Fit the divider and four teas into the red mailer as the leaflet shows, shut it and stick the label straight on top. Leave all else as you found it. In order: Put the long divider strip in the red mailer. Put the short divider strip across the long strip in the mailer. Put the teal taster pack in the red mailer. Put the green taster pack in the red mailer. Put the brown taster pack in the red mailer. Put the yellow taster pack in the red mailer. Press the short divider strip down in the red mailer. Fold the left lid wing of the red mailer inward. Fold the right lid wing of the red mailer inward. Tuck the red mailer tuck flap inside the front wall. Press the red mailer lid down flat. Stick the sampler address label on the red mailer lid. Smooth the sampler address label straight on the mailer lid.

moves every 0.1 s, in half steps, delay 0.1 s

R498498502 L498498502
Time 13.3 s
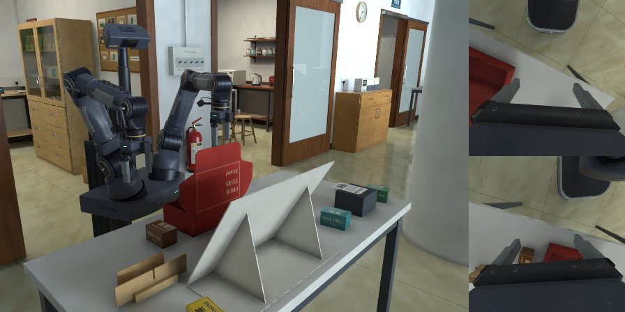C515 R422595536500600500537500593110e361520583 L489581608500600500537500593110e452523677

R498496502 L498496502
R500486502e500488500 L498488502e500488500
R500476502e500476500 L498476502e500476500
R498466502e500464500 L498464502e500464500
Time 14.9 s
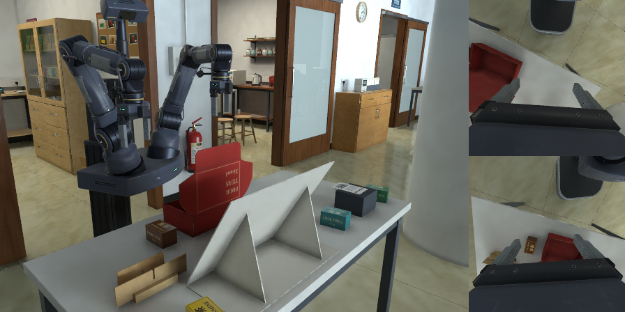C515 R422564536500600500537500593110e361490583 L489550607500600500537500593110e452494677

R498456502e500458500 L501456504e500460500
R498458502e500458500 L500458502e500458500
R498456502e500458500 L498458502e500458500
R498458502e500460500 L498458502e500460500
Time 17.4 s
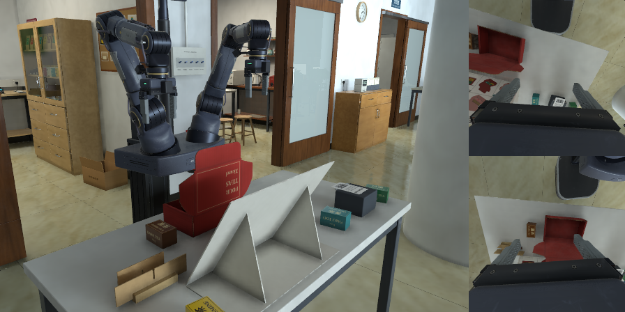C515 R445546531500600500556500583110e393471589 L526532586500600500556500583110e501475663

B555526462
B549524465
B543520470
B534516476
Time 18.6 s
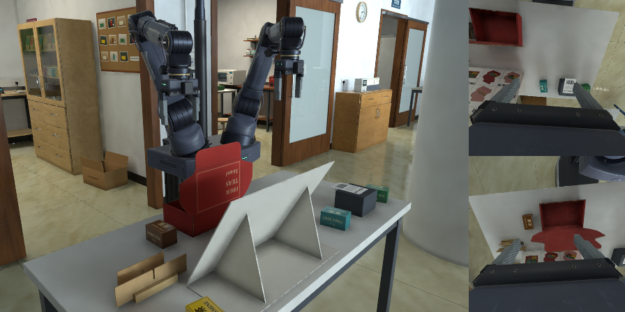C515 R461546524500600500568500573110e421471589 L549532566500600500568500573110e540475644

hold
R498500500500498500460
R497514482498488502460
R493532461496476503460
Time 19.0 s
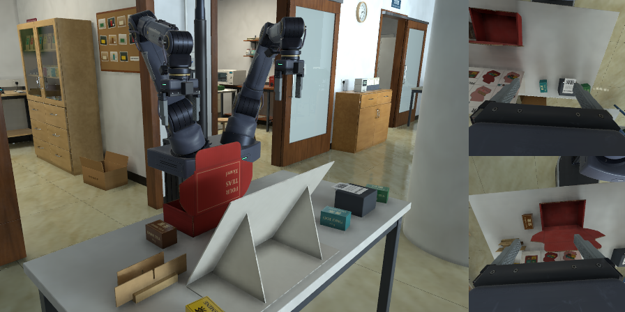C515 R461548522499600500565501576105e422471588 L549532566500600500568500573110e540475644

R489552435497462505460
R486566415495452507460
R485572409493448507460
R485572409493446507467
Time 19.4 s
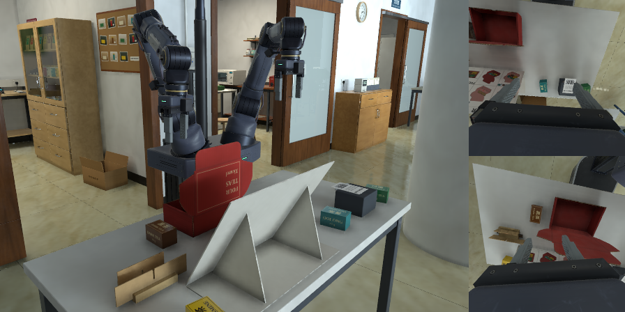C515 R459559507496600497542504591054e428471577 L549532566500600500568500573110e540475644

R485572407495444509500
R484572405496446511500
R484572405496446511500
R484572405496444511500
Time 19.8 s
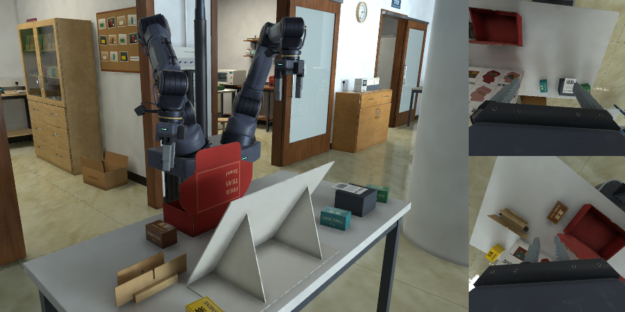C515 R455578484491599492496508600028e439480553 L549532566500600500568500573110e540475644

R486570407496446511500
R486570407496448513500
R485572407498448514500
R486570407498446514500
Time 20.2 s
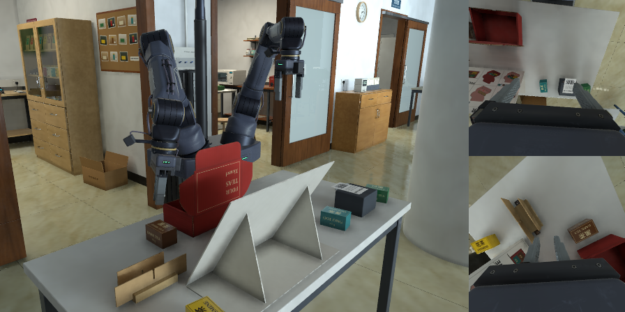C515 R452594463486598487457506590028e443494536 L549532566500600500568500573110e540475644

R487566413498450512500
R489558423500456512500
R490542443499468508500
R494524464499478506500
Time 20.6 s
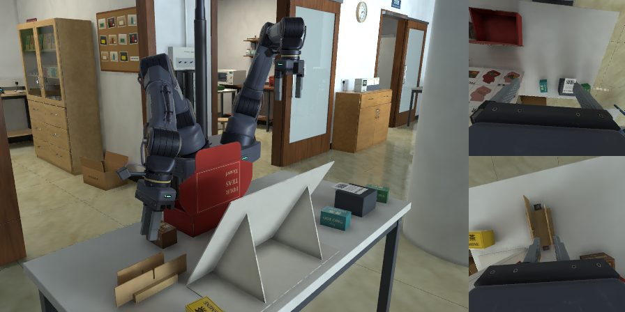C515 R449607447483597483431501572028e444511524 L549532565500600500568500573110e540475644

R497510482
hold
hold
hold
hold
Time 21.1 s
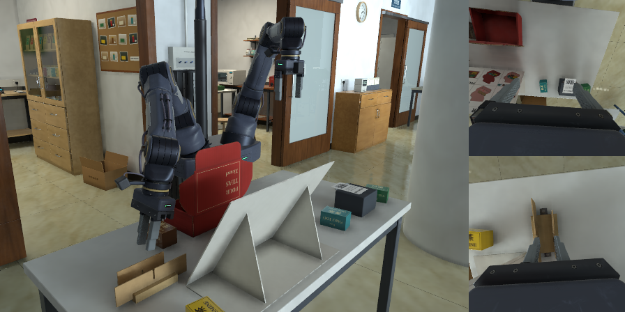C515 R449608444482597482428500569028e445513522 L549532566500600500568500573110e540475644

hold
hold
R501494504
R501494506
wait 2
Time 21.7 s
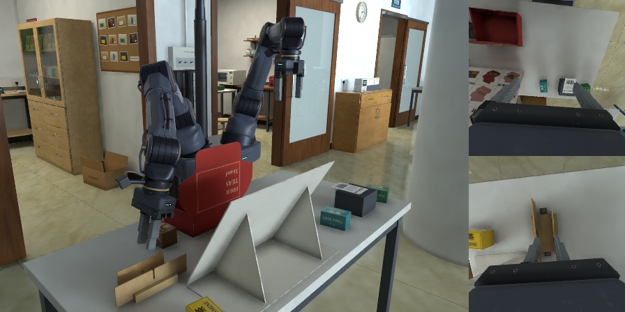C515 R449608445482597481428500569028e445513523 L549532566500600500568500573110e540475644

R498498502
R500500500
R511512490
R521526478498498500500
R524536476
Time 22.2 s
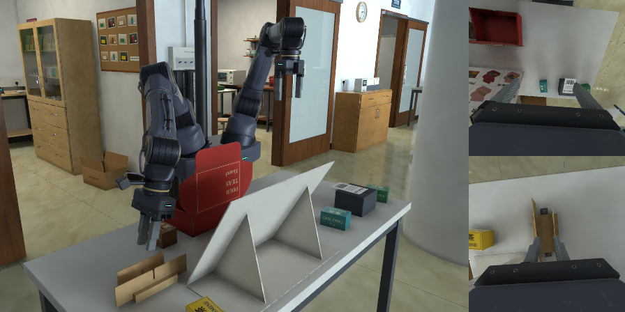C515 R450609443482597481428500569028e445515522 L549532566500600500568500573110e540475644

R519540481
R512542488
R504540497
R500536502
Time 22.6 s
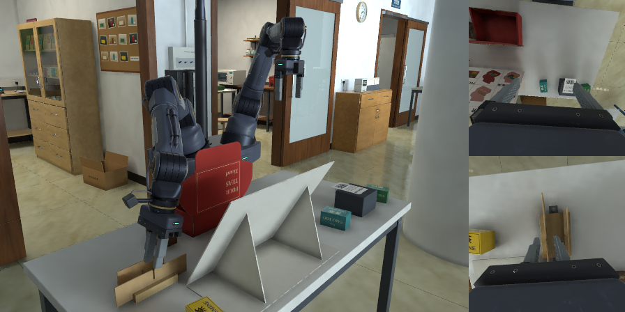C515 R454619438482597481427500568028e449526517 L549532566500600500568500573110e540475644

R500528502
R500514502
hold
hold
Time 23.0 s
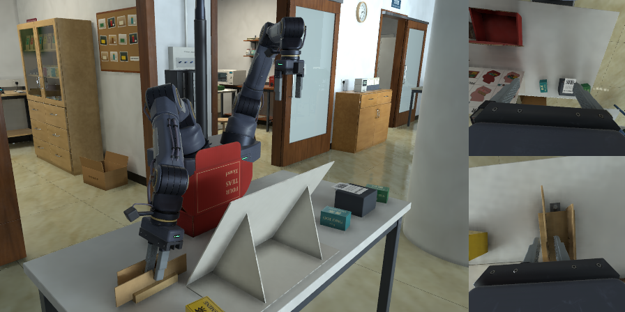C515 R454625438482596481427500568028e450529517 L549532566500600500568500573110e540475644

R500498502500500500472
R500498502
hold
hold
hold
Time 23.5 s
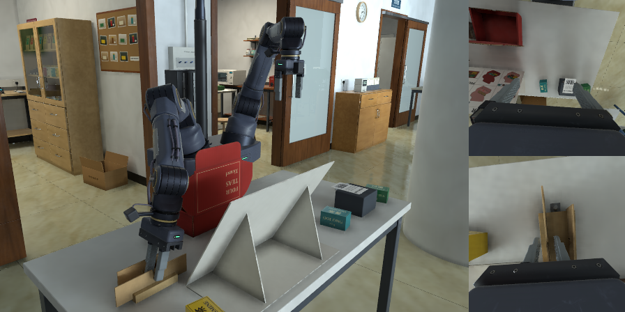C515 R454625438482597481427500568023e450529517 L549532566500600500568500573110e540475644

hold
hold
hold
hold
hold
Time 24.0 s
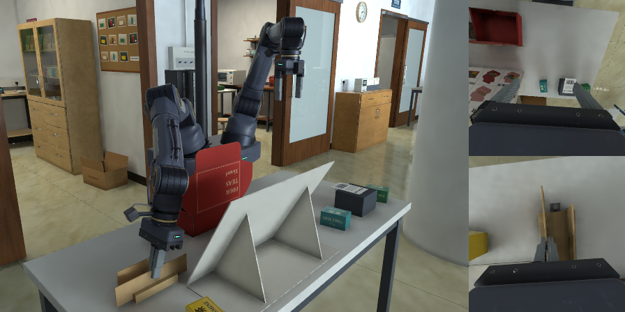C515 R454625438482597481427500568003e450529517 L549532566500600500568500573110e540475644

R499472504
R499446506
R501426506
R496422513
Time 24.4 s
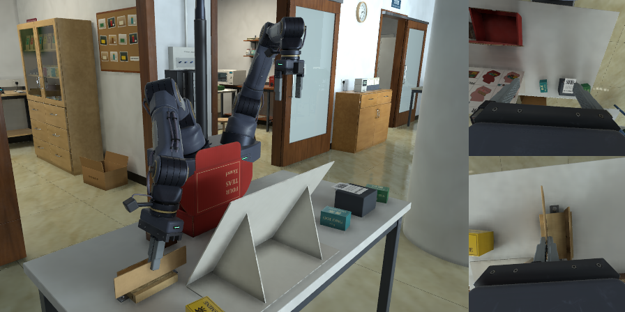C515 R454615439482596481427500568003e449523519 L549532566500600500568500573110e540475644

R476422538
R455430572
R445438594
R448446602
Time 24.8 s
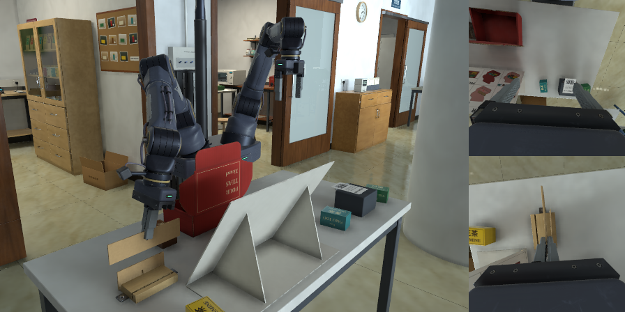C515 R448602449482596480427501568003e444508525 L549532566500600500568500573110e540475644

R453454609
R459460616
R471470620
R484478624
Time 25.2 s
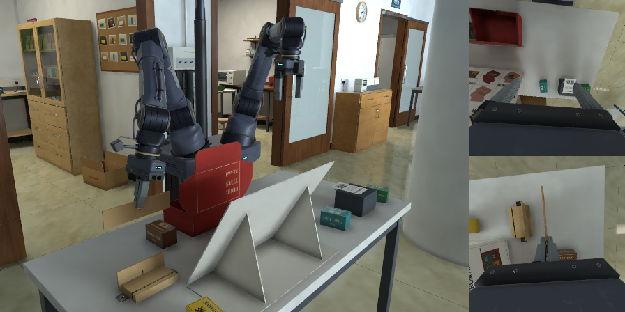C515 R438593473482596480427501568003e436489542 L549532566500600500568500573110e540475644

R503488625
R517500625
R533510622
R545518614
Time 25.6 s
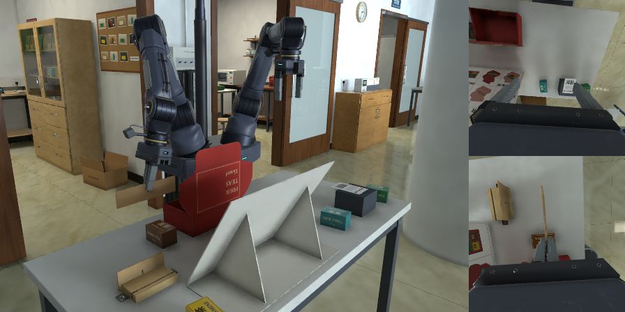C515 R440591499482596480427501568003e433477559 L549532566500600500568500573110e540475644

R561522607
R572526602
R581530594
R585532585
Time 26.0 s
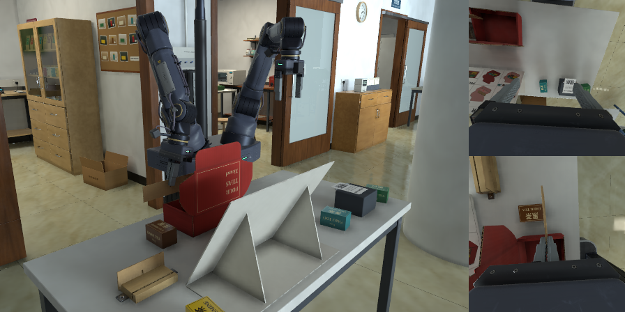C515 R456598524482596480427500568003e435475564 L549532566500600500568500573110e540475644

R586530575
R580528564
R561520547e545516466
R542514532
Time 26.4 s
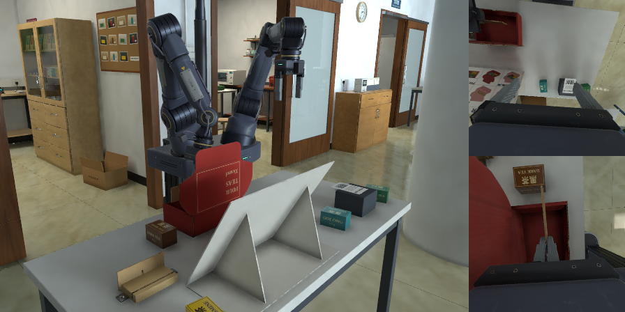C515 R472603537482596481427500568003e447478556 L549532566500600500568500573110e540475644

R519506515
R505502505
hold
hold
hold
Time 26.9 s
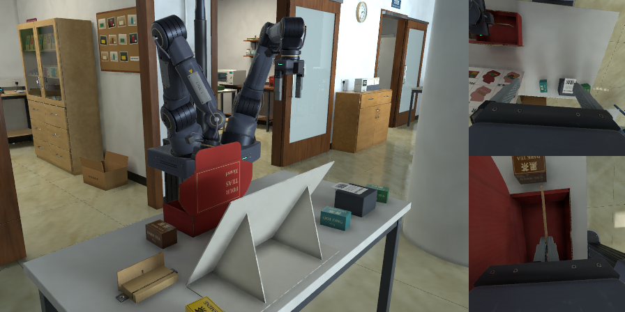C515 R475605539482597481427500568003e449479554 L549532566500600500568500573110e540475644

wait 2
R500498502
R502502500
R508520497500498500500
R511540492
R509558492
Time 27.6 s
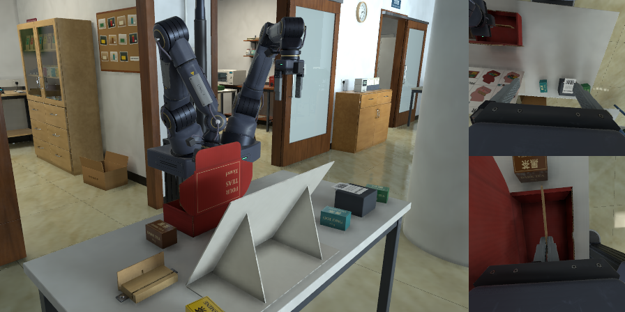C515 R476609538482597481427500568003e454482550 L549532566500600500568500573110e540475644

R504564499
R502556502
R500544502
R498532502
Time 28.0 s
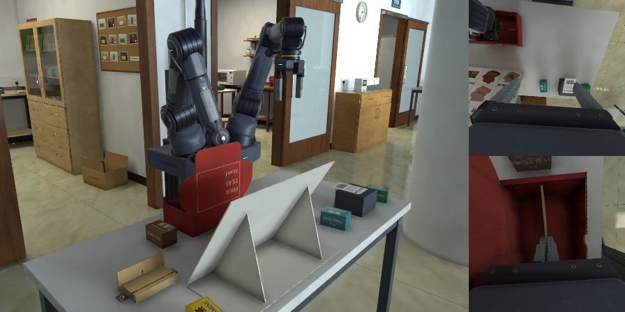C515 R477622537482597481427500568003e465490542 L549532566500600500568500573110e540475644

R499522504
R501512504
hold
hold
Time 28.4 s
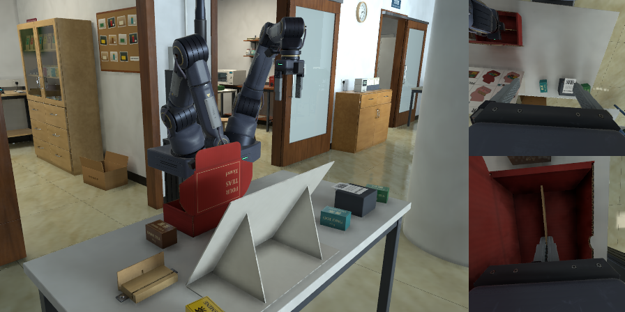C515 R477625537482597481427500568003e467493540 L549532566500600500568500573110e540475644

hold
hold
R498500500
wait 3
R498498502500500500514
hold
hold
R500500502
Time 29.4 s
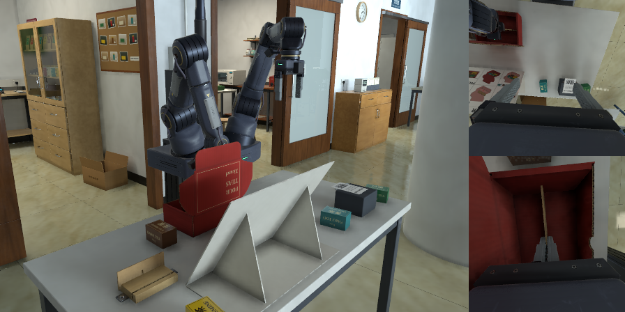C515 R477625537482597481427500568003e467493540 L549532566500600500568500573110e540475644

hold
hold
R500486500
R498462500
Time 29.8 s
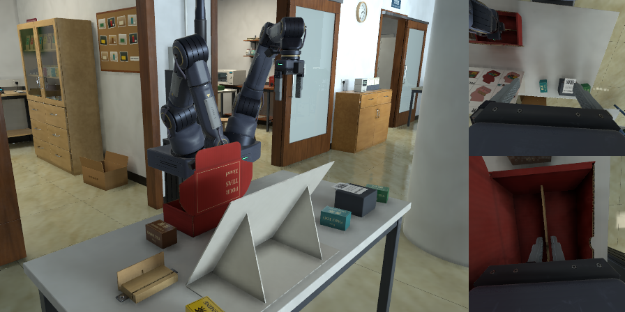C515 R477625537482597481427500568017e467493540 L549532566500600500568500573110e540475644

R498440502
R501428504
R489422498497514496500
R471422487496538490500
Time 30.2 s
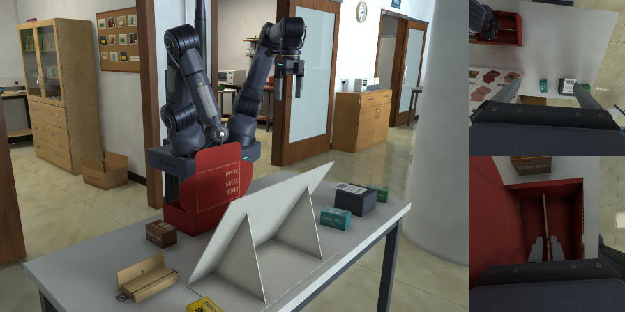C515 R477612537483597481427501569017e454482550 L549532566500600500568500573110e540475644

R456422477494558487512
R448428470493568485500
R447432462493572483500
R448438458493572485500
